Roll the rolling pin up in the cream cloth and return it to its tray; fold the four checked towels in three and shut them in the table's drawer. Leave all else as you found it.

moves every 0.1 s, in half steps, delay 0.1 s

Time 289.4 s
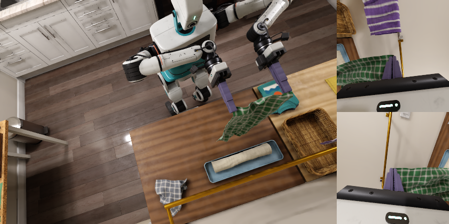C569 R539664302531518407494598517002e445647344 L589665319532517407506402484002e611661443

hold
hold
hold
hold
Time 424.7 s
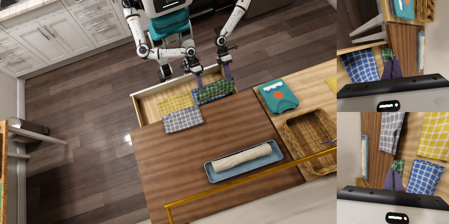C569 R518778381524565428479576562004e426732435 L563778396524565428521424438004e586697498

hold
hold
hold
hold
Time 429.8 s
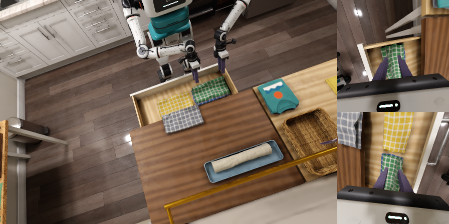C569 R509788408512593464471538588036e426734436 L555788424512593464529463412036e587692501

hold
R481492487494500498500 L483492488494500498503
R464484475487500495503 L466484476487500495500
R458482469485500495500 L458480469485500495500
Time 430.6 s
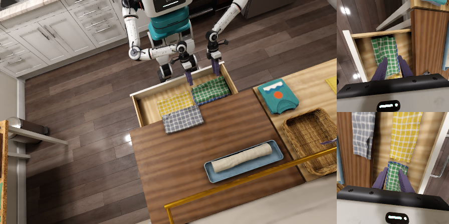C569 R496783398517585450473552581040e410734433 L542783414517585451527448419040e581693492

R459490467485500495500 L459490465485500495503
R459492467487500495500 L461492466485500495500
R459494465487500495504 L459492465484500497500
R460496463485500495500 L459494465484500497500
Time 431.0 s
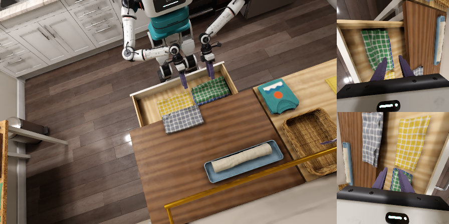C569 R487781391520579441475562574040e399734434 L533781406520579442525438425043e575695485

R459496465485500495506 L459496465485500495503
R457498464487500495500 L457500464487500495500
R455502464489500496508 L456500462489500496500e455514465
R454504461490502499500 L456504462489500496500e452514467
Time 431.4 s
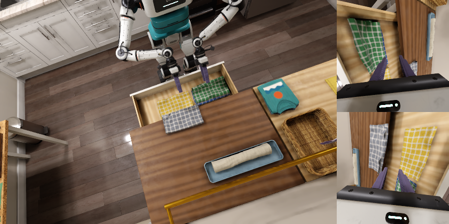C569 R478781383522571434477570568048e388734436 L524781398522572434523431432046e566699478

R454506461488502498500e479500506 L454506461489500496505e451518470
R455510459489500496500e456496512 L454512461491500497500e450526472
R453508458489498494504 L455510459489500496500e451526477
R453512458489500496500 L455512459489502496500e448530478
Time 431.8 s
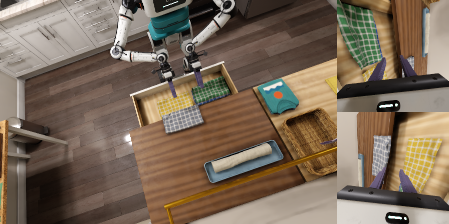C569 R468783374524565428479576562052e379732439 L514783389525566429521425438051e555704471

R455516457489500496500 L455514457488502498503e448528480
R460518457491500497500 L460516457488500498500
R462512455489500496504 L462514457489500496500
R468514457489500496500 L467516459489500496500
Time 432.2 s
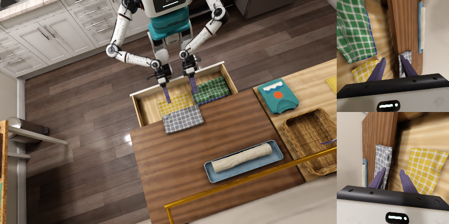C569 R459786364526558423481581555056e373733442 L505786380526559423519419444054e543710467

R470518458489500496504 L473518457489500496506
R476520454491500497500 L478520454491502497500
R481522451492500497504 L481522451492502497504
R489522452494500498500 L487522451492500497500
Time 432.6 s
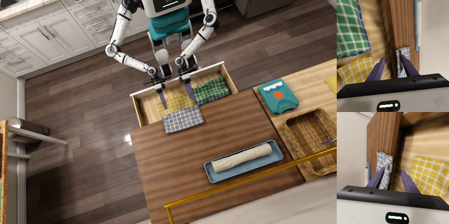C569 R454790354527552419484585549064e372735444 L500791370527553420516415450064e531718467

R495522454494500498500 L493520453494500498500
R502514458 L502514458
R508508465 L510510465
R511502468 L512506470
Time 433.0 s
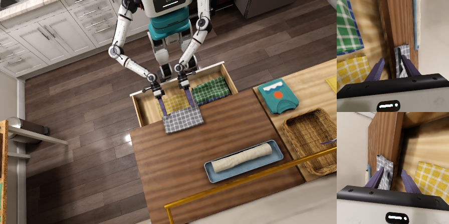C569 R454794345528550418484587547064e377737442 L500794360528550418516414452064e522724468

R509504474500500500503 L509504474497502501503
R507502486 L504502482
R501500496 L502500494500500500500
hold
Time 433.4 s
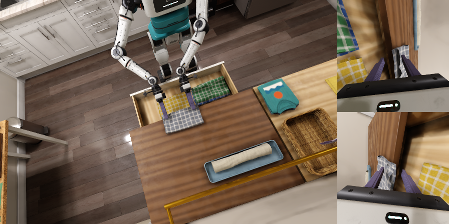C569 R455794341528550418484587547067e380738441 L501795357527550418516413453066e519726468

hold
hold
hold
R501502496500500500491 L504500495500506500491
R503502492500500500483 L507502492500514500484
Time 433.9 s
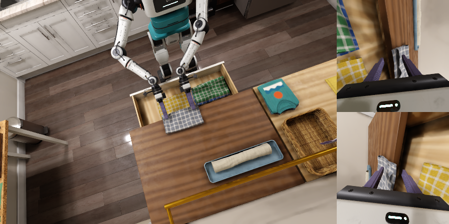C569 R455794341528550418484587547067e380738441 L501794356526550417515413452067e520726468

R503500491 L509502492500516500500
R503502492 L508502494500516500500
R501508496 L505508498
R501514498 L503514499
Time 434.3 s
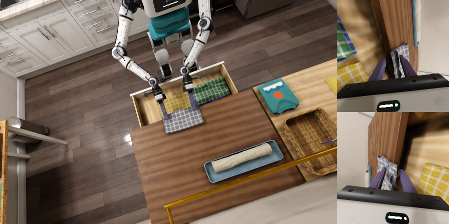C569 R456795339528550418484587547050e382738440 L503795355518550415510413451051e526725468

R500516500 L498516499
R500514500 L499514502
R499508504 L498510506
R497502508 L497504508
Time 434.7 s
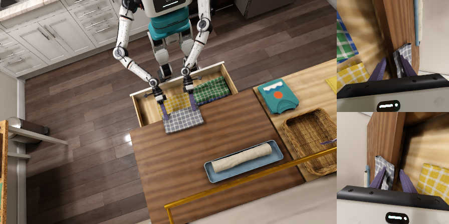C569 R456798340528550418484587547051e383739441 L503798355518550415510413451051e525727469

R496502511 L497502509
R497502509 L497502509
R497500509 L497500509
R497498509500500500486 L497498509500500500485
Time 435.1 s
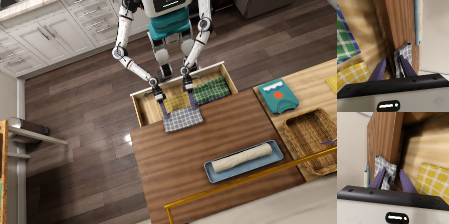C569 R455798342528550418484587547051e381740442 L502798358518550415510413451051e527726469

R499488497 L498488499
R502478488500500500478 L500478487500500500477
R504478489 L500478487
R503486497500500500470 L499486496500500500484
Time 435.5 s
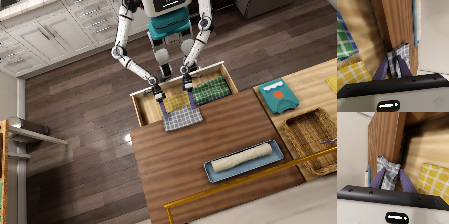C569 R455794341528550418484587547031e381738441 L502795356518550415510413451028e527724468

R503488499 L501490498
R501490498e498488495 L503490499
hold
R500498500 L500498500
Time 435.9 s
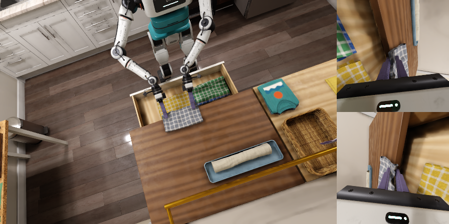C569 R456792340528549418484587547020e380736440 L502793356518550415510413451020e528723468

hold
hold
R499498504500500500490 L499498504500500500480
R498498506500500500490 L500498506
R499498504500500500490 L501498504
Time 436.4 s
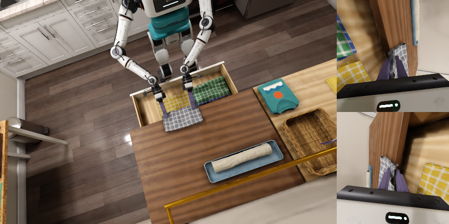C569 R455792341528550418484587547017e380736440 L502792357518550415510413451020e529723468

R500500500500500500492
R498500499500500500495
hold
R500500500
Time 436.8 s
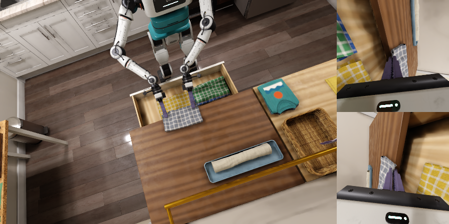C569 R455792341528549418484587547005e379736440 L502792357518550415510413451003e529723468

hold
hold
R500500500500500500490
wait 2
R499486502 L500486500
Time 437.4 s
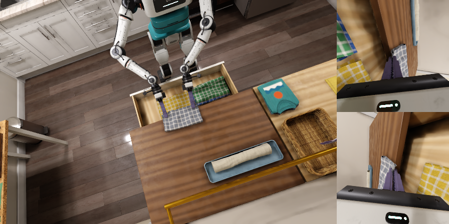C569 R455792341528549418484587547004e379736440 L502792357518550415510413451003e529723468

R499472502 L499470502e513470494
R499464504 L501462503
R498464506 L501464504
R498464506 L498466506
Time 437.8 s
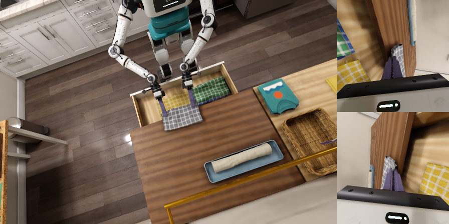C569 R455785342528550418484587547004e377733440 L502785358518550415510413451003e532717466

R498464506 L497464508
R495464513502500501500 L495464513504500501500
R491462520506500502500 L494462519506500502500
R490464530508500503500 L488462528506500500500
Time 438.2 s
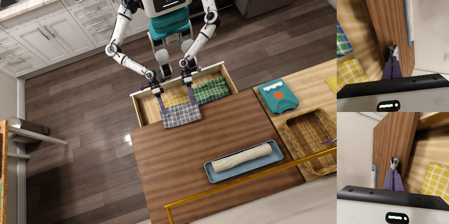C569 R454777345527551419484586549004e373729440 L501777361517552416510414449003e536710466

R486464535506500502500 L488464536506500500500
R486472535506500502500 L485472537506500502500
R486482533506500502500 L486482533506500502500e512472502
R488500530509500503500 L486500529510500501500
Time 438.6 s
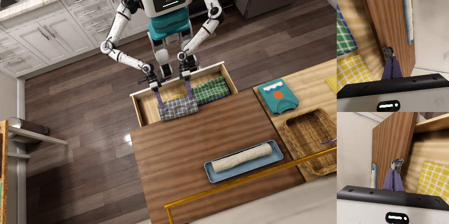C569 R451771353527555421482583552004e367724441 L498771368516556418511417446003e540704466

R486518527515500505500 L489516526514500503500
R490534524517500506500 L489536526516500503500
R493540521515500505500 L493540521516500503500
R495528513 L494528513510500501500
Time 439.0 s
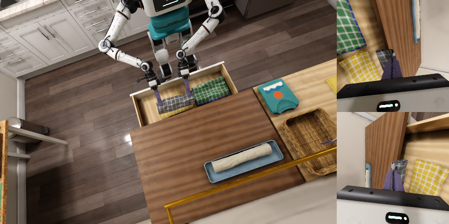C569 R449777358524564427479577561004e366723442 L495777374515564425513423437003e540704466

R498510506504500501500
hold
hold
hold
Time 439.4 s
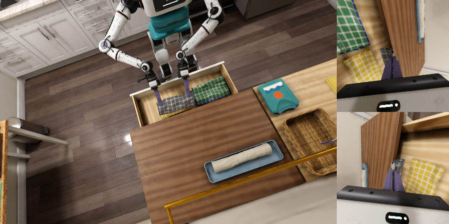C569 R448778359524565428479576562004e366723442 L495778374515565426513424436003e540705466

hold
hold
hold
hold
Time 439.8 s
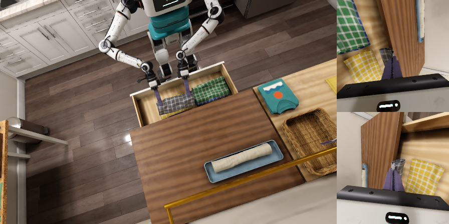C569 R448778359524565428479576562004e366723442 L495778374515565426513424436003e540705466

hold
hold
hold
R500504500e501510498 L500504500502500501500
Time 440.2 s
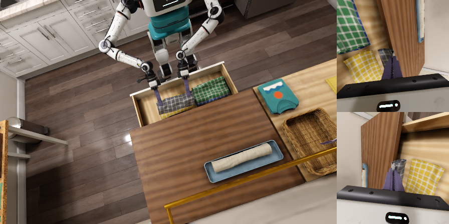C569 R448778359524565428479576562004e366723442 L495778374515565426513424436003e540705466

R500520500504500501500 L501520503506500502500
R499536502509500503500 L501534503508500503500
R501542503511500504500 L501540503510500501500
R501544504511500504500 L499544504512500502500
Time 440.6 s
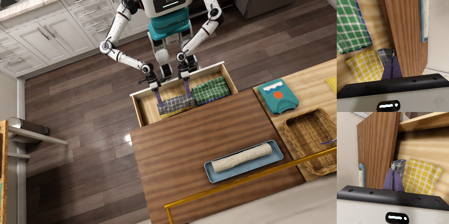C569 R449784359523569432478572566004e368725441 L495785375514569429514428432003e539709466

R499542504509502503500 L499542504512500502500
R501540504511502504500 L501542504512500502500
R499540508513500505500 L499540508512500502500
R496540511515500505500 L497540514514500503500
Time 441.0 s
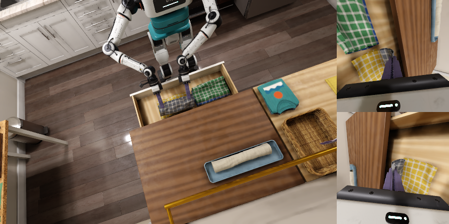C569 R448794360520575438476566572004e371727440 L495794376513576436515435426003e536713466

R494540517515500505500 L496540518516500503500
R495540521515500505500 L495540521516500503500
R493542525516500503500 L493540525516500503500
R490542528515500505500 L490542528516500503500e489512501
